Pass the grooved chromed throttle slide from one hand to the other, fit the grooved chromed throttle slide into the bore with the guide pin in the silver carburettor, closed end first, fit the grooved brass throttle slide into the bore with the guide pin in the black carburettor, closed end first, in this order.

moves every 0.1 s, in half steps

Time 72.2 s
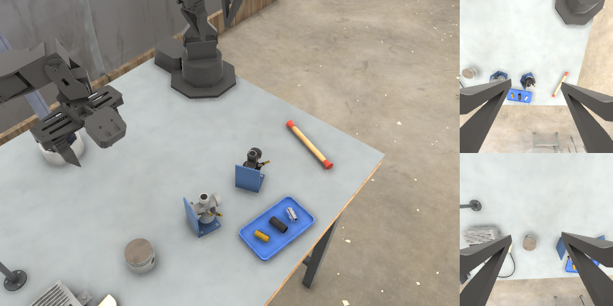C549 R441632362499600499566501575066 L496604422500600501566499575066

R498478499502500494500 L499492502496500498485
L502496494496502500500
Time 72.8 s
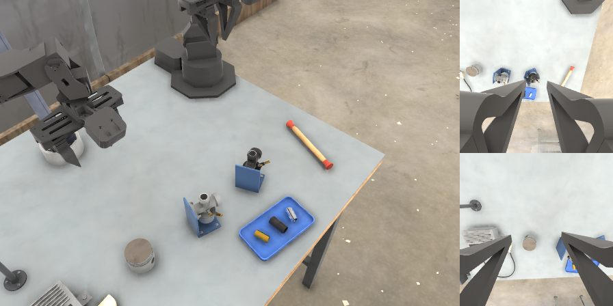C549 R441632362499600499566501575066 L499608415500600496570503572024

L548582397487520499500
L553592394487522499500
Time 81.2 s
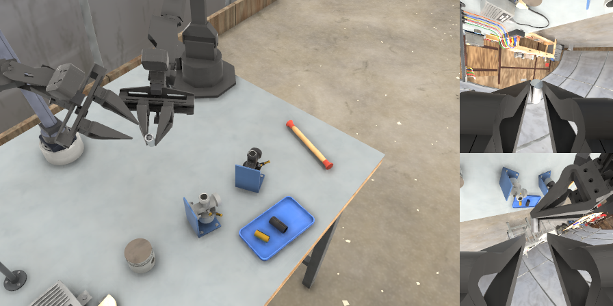C549 R461622368584554491533464587028 L469634369501517401599516504015

hold
hold
R506490500499500491500
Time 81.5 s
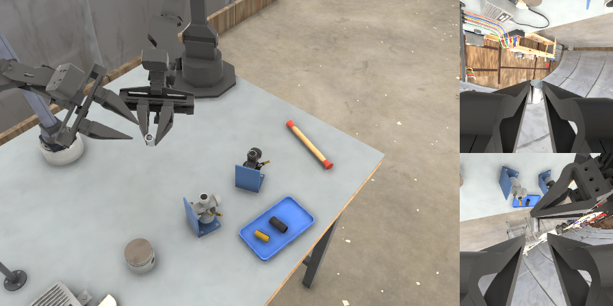C549 R461622368584554491533464587028 L469634369501517401599516504015

R510498502497502486500
R515508500494502482500
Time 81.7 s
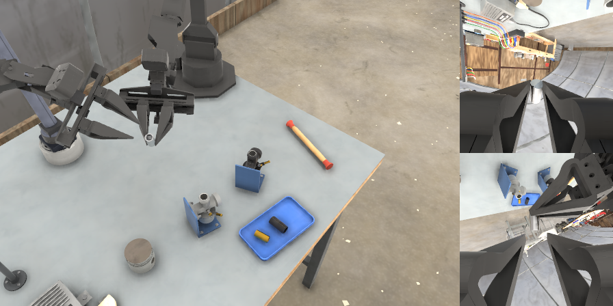C549 R462621368585551490532463587028 L469634369501517401599516504015

R522514500493502482500
R526510500495500485500
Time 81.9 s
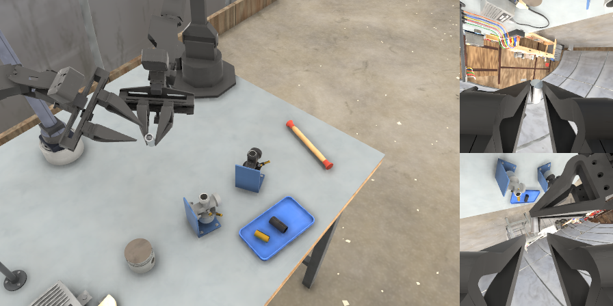C549 R463623368587547488532463587028 L469634369501517401599516504015

R530502500
R529496499499498493500
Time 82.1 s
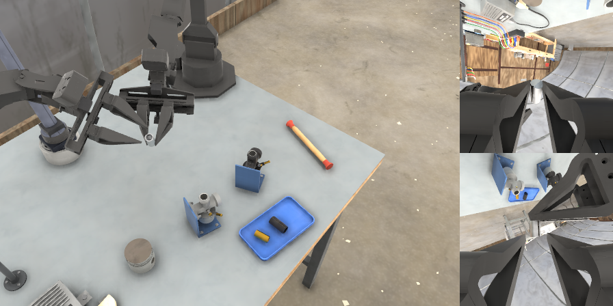C549 R465624368588545488531462587028 L469634369501517401599516504015

R525490498
R518482499
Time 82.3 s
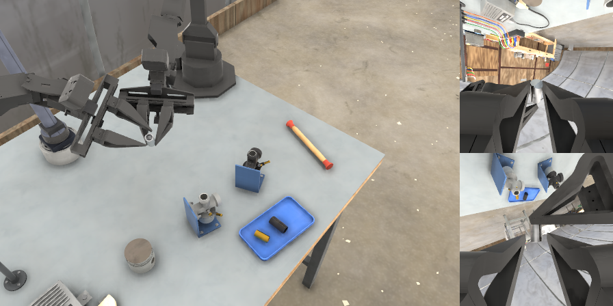C549 R467626368588545488531463588028 L469634369501517401599516504015

hold
hold
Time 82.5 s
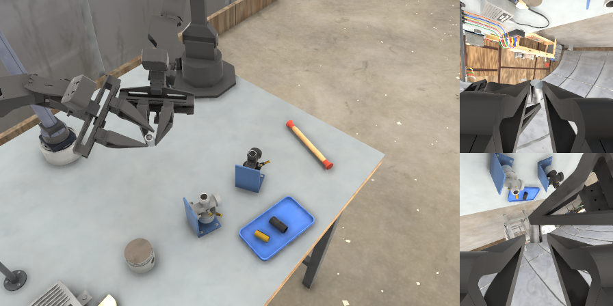C549 R468626368589545488531463588028 L469634369501517401599516504015

R506478500
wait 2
R504478500502498494472
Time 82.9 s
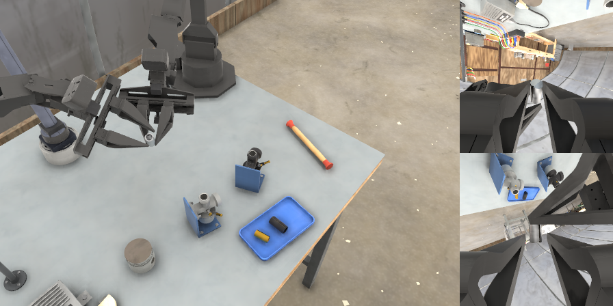C549 R468626368589545488531463588028 L469634369501517401599516504015

hold
hold
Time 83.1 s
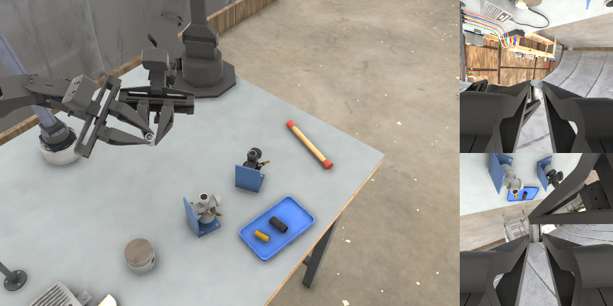C549 R468626367589545488530463588015 L469634369501517401599516504015

hold
hold
hold
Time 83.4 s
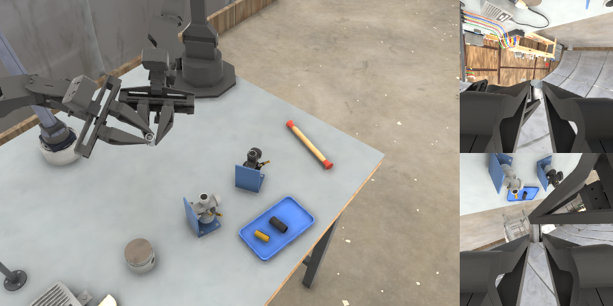C549 R468626367589544488530463588015 L469634369501517401599516504015

L498464506491500501513
hold
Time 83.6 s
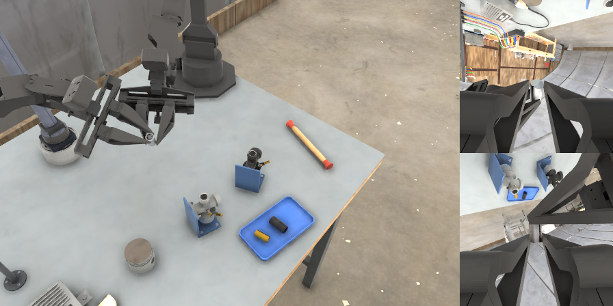C549 R468626367589544488530463588015 L469634369501517401599516504024

hold
L500464504
L500464511
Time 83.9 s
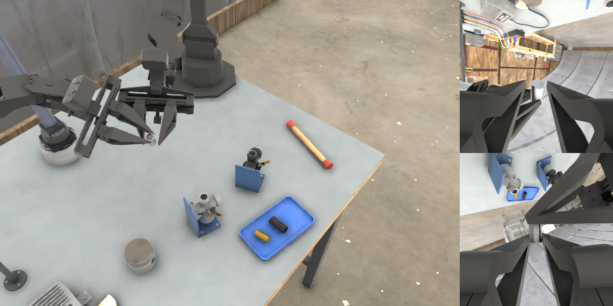C549 R468626368589544488530463588015 L469634370501517401599515504028

L500462522
R503484499500500496500 L502462538493500501500
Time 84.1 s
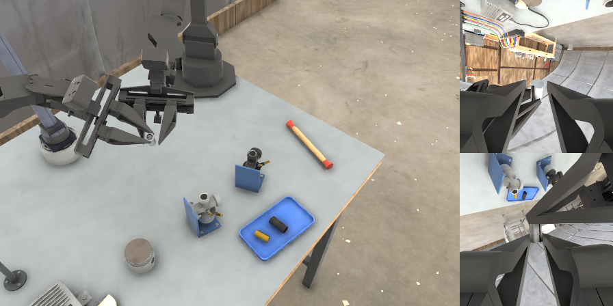C549 R468626368589544488530463588015 L469634370501517401599515504028

R503490497497500497500 L506462559495500502500
R505512489491500501500 L523468564500496506497
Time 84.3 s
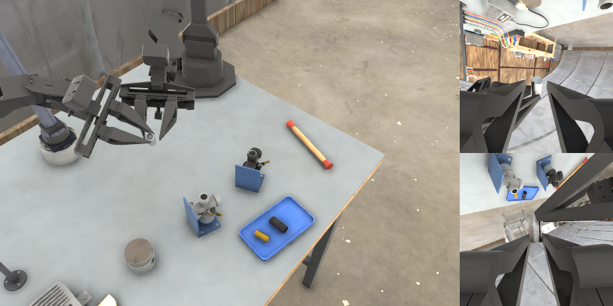C549 R468626367589544488530463588015 L469633372502517401599516504028

R507542479481502505500 L551476554506492511500
R508574465469502511500 L582482537512484518500
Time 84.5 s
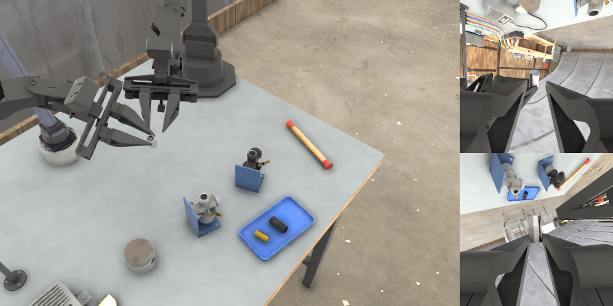C549 R469628367589544487530466589015 L471633378502519402598517506025

R515598454461502514500 L611484519517478522500
R524602454458500513500 L623492506522474525500
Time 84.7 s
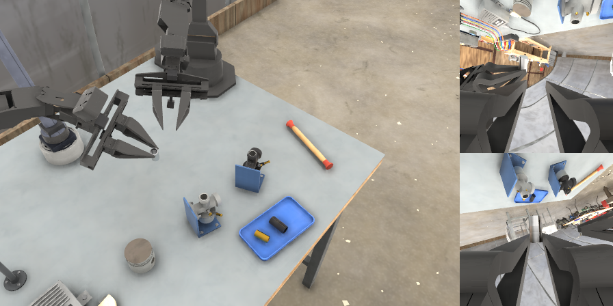C549 R469635364587546482532475592015 L479634380506525403597523512025

R539594458458500506500 L622504495527474524500
R561568469461500499500 L605508482528478525500
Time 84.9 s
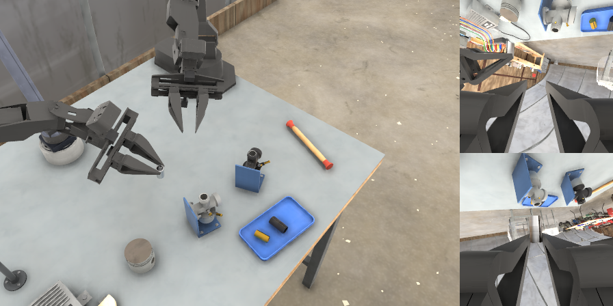C549 R472644361585547477532487594015 L488636380510534406594528520025

R584534481466504488500 L585516464532482527500
R599496492474506478500 L570528452536484528500
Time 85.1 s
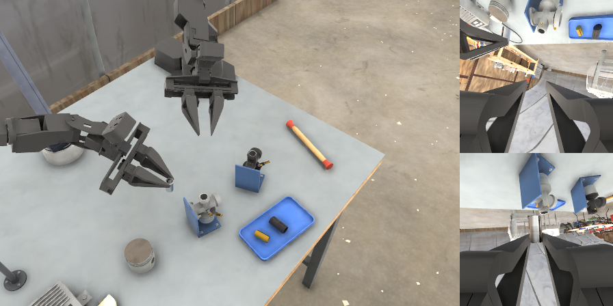C549 R477650360586544473532496595015 L494637378512542410591532527025

R600472499482510471500 L564534447538486529500
R582470500488510471500 L551528446536488528500
